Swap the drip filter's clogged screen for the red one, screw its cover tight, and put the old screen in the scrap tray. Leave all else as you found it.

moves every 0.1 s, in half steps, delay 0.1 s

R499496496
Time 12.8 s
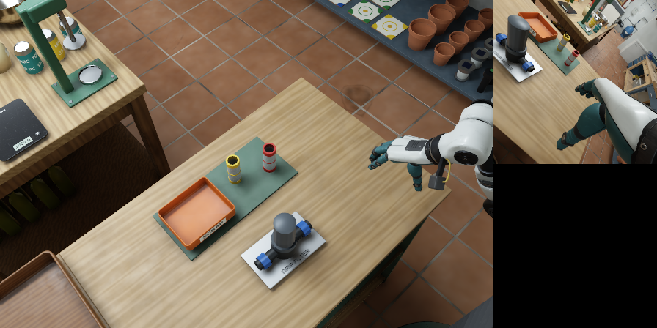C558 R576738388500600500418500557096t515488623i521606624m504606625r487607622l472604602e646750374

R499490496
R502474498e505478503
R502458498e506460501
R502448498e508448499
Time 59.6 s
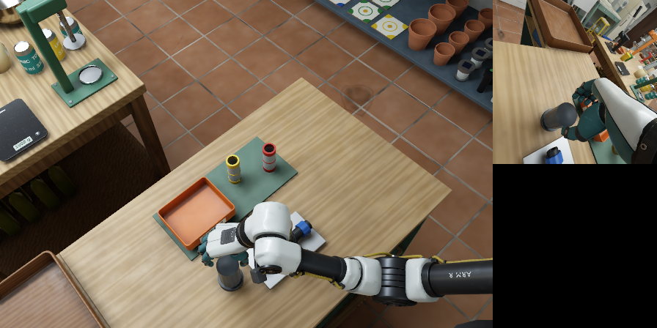C558 R476750342500600500401500512060t515509625i521584625m504584625r487585621l472586610e565743325

R538432520500518500500
R552454527500516500500
R563472533500516500500l500501499
R578488541500518498500
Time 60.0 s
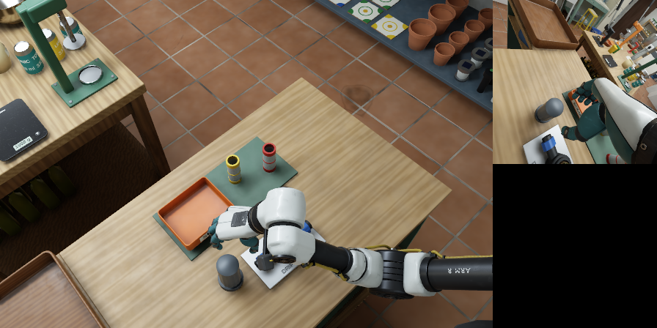C558 R485740348499600500403500523060t515509625i521584625m504584625r487585621l473586610e568743331

R587496545500522498500
R592498548500522500500
R590500547500522500500
R576498541500518500500
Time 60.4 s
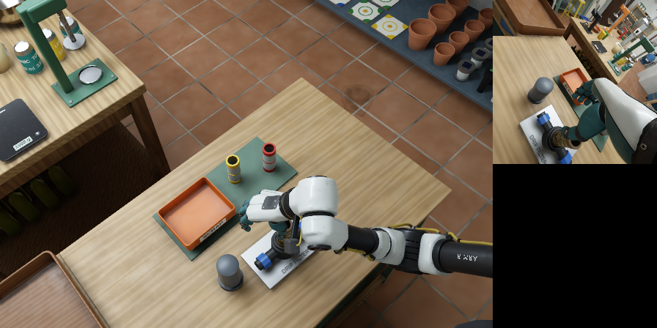C558 R502740357499600500407499537061t515509625i521584625m504584625r487585621l472587609e585745348

R560498530500514498500
R535498514
R513498504
hold
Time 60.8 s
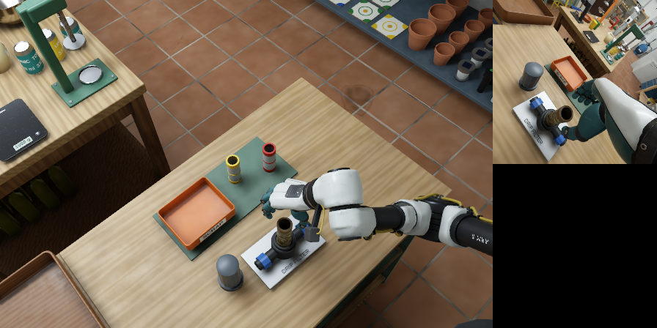C558 R510740362500600499410500543061t515509625i521584625m504584625r487585621l472587609e596740360

hold
hold
hold
R501522496
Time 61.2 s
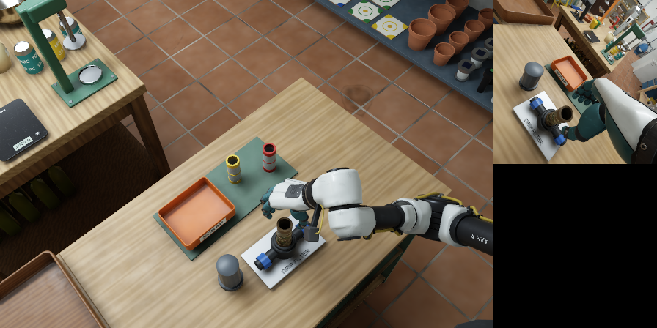C558 R510740362500600499410500543061t515509625i521584625m504584625r487585621l472587609e596740360

R499546494t500505500i500495500m500495500r500495500l500493500
R499564494
R499560494i500495500m500495500r500495500l500495500
R501538496t500504500i500497500m500497500r500497500
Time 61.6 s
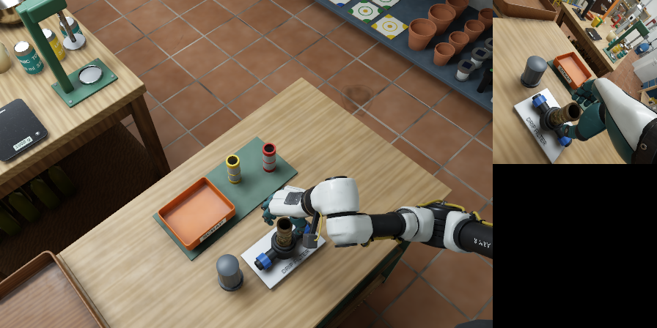C558 R510751361500600499410501543051t515513625i521580625m504580625r487580621l472580609e600745356

R500514498t500507499i500496500m500499500
Rt500502500i500499500m500499500
Rt500506499i500496500m500497500r500494500l500494500
Rt500503500i500495500m500496500r500496500
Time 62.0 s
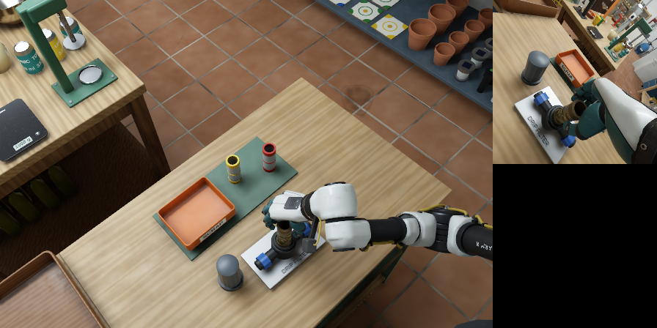C558 R510753361500600499410500543044t515518624i521576625m504577625r487577621l472579609e601746355

Rt500511500i500488500m500489500r500488500l500488500
Ri500493500m500489500r500495500l500494500
Rt500510498i500495498m500498499r500496500l500497500
Rt502522493i499490496m500499498
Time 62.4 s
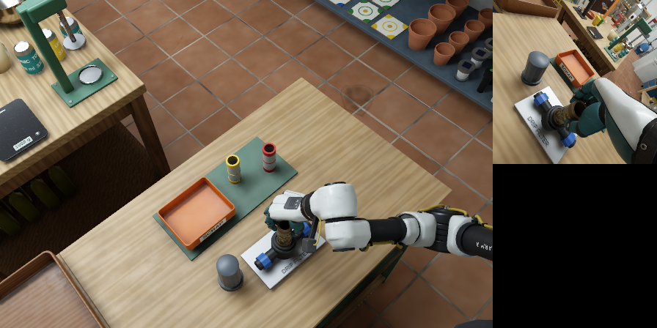C558 R510753361500600499410500543032t515523625i521570625m504570626r487569621l472569609e601746355

Rt502526491i499488496m501497498
Rt502522493i499486497m501494498
Rt502523493i499482496m501490498r500497500l500498500
Ri499481495m500489497
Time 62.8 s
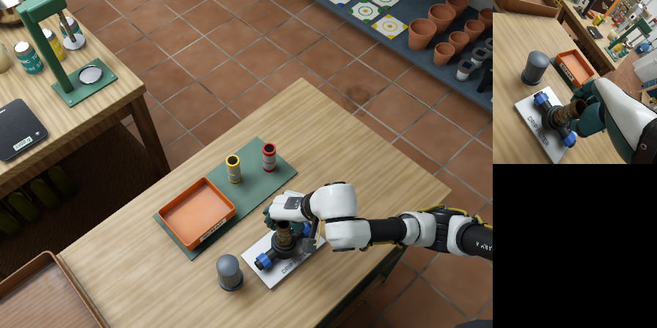C558 R510753361500600499410500543030t515527624i521571625m504573625r487567621l472569609e601746355

Rt503525492i499481495l500498500
hold
R501486496500502500500t503527490
R501464496t503528490i500481495
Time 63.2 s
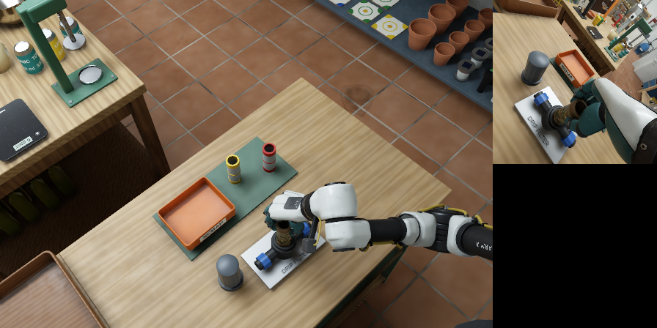C558 R510753361500600499410500543029t515526624i521570625m503571625r487565621l472567609e600746355

R494452501m501490497
R483454509502502500500
R463466519500504500500
R441478531500506500500
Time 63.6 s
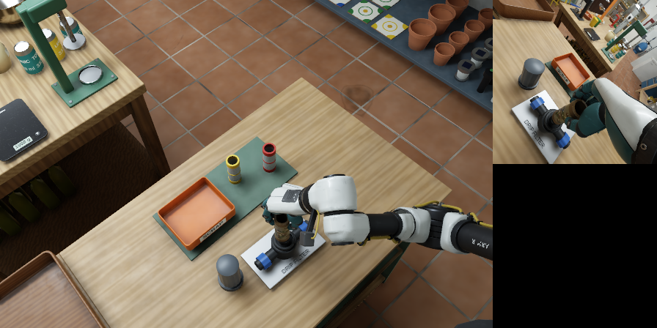C558 R506745363500600500411500545029t515527624i522570626m504572625r487565621l472567609e593743355

R420488543500506500500
R410494551502506500500
R404498554502506502500
R402498556502508502500
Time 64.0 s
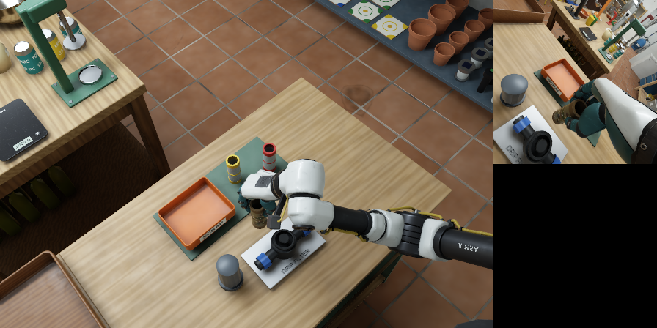C558 R489744373501600499413501549029t515527624i522570626m504571625r487565621l472567609e576739349

R404498556502508502500
R404500556502508502500
R413508550502506502500
R426518542502506502500
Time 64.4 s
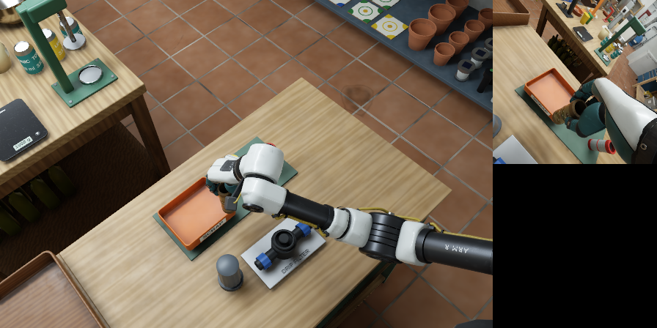C558 R470745384501600499415501553029t515527624i522570626m504572625r487565621l472567609e559727343

R446532530502506502500
R469542518
R487538508502504502500
R496520503
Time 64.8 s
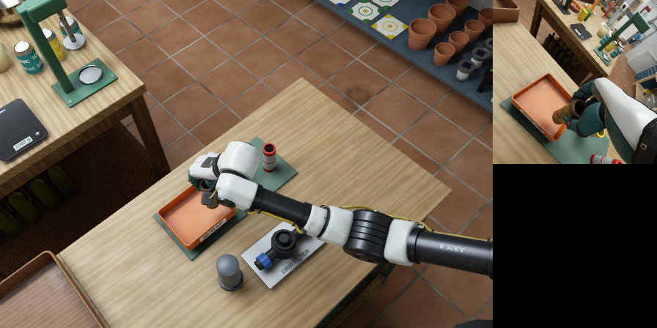C558 R462753389501600499417501555029t515527624i522570626m504571625r487565621l472567609e553721341

hold
R502496498500500502500
hold
hold
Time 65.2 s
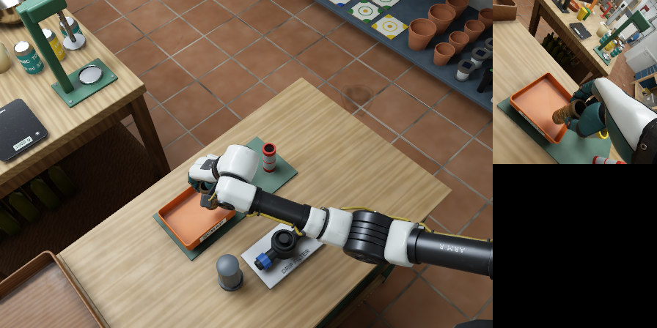C558 R462753389500600500417500556029t515527624i522570626m504571625r487565621l472567609e553721340

hold
hold
hold
R506494499
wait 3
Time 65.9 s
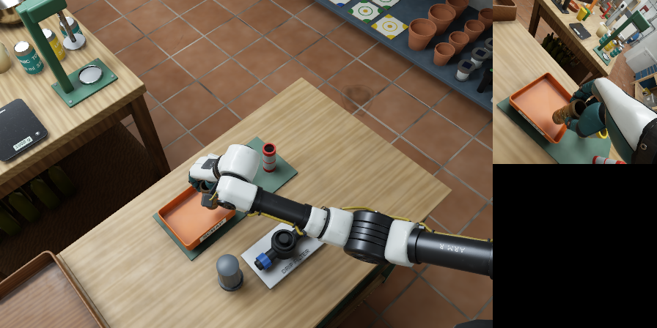C558 R462753389500600500417500556029t515527624i522570626m504571625r487565621l472567609e553721341

R504518497500500502500t504529489i498481494
R503540495
R505552495498500502500
R504542497499500504500
R504534497
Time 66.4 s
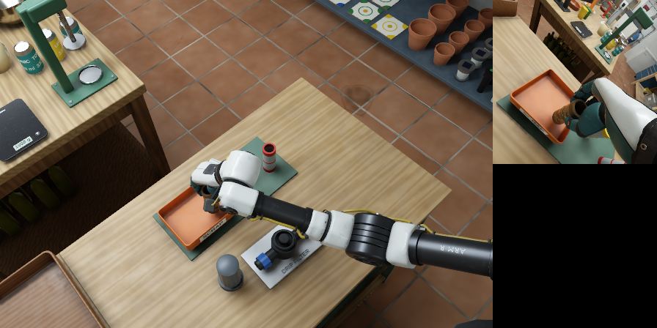C558 R462761389499600499417500556029t516527624i521570625m504571625r487565621l472567609e555725340

R504524497
R503512495
hold
hold
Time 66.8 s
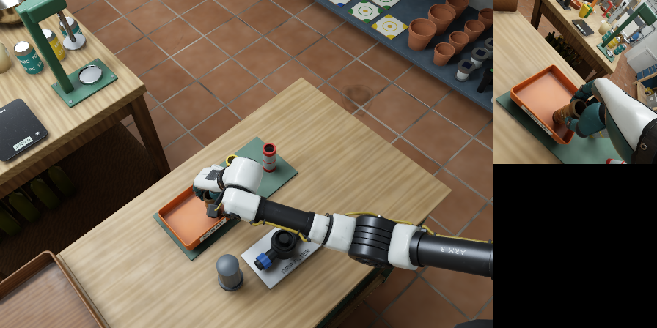C558 R462766389498600499417499556029t516527624i521570625m504571625r487565621l472567609e556726340

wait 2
Rt502522493i499485496m500492498
Rt500507498i500495499m500497499
Rt500499500i500501500m500501500r500501500l500501500
Rt500497500i500503500m500503500r500504500l500504500
Rt500496500i500505500m500505500r500506500l500506500
Rt500492500i500506500m500507500r500510500l500510500
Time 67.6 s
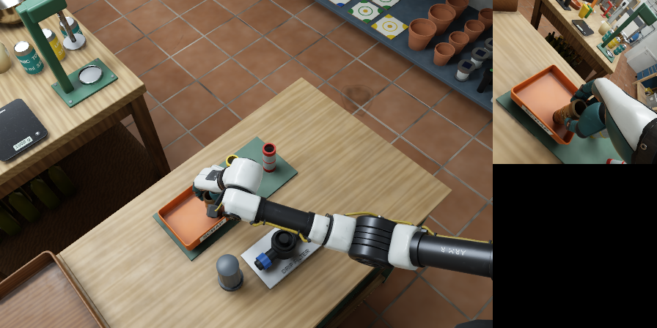C558 R462766389498600499417499556035t516524624i521573626m504574625r487568621l472570609e556726340

Rt499493500i500503500m500503500
Rt499496500m500499500
R502492498t499494500i500505500m500503500r500507500l500507500
R502470500500502500500t500493501i500506500m500506500r500508500l501505500
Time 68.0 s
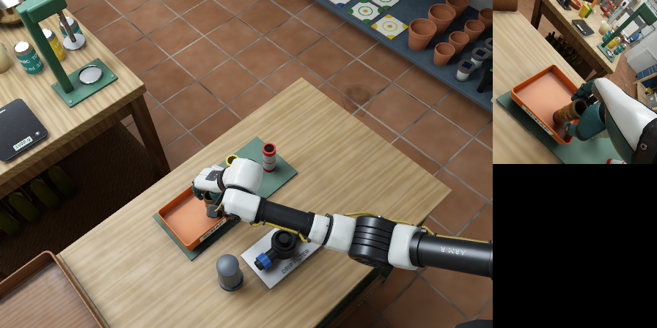C558 R462766389498600499417499556045t515517624i521577626m504577625r487577621l472579609e556726340

R502448500500504500500l501504500
R504438499502506500500t500497500l500503500
R509444503502508498500
R521454515500508498500
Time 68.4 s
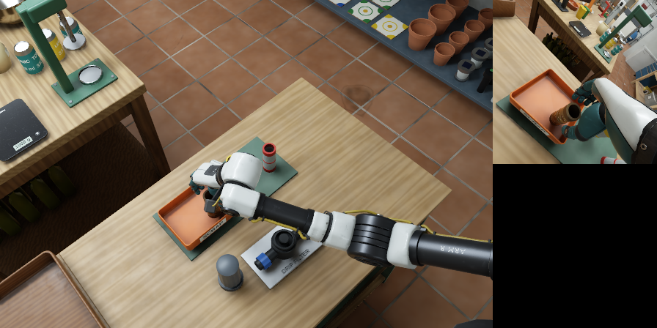C558 R463758389498600500418498558058t515510625i521583626m504583625r487584621l473585609e555724340

R536466530500508500500
R558482549500508500500
R570492561500512500500
R577496569500514498500
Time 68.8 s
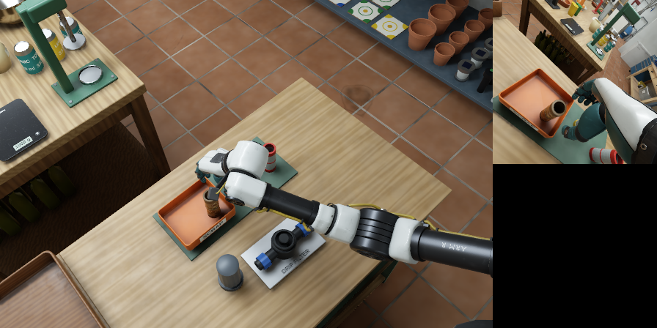C558 R470752396498600500422499563058t515510624i521583626m504584625r487584621l472586609e561726348

R580498571500514498500
R582500573500512498500
R582500571500512498500
R580500571500514498500
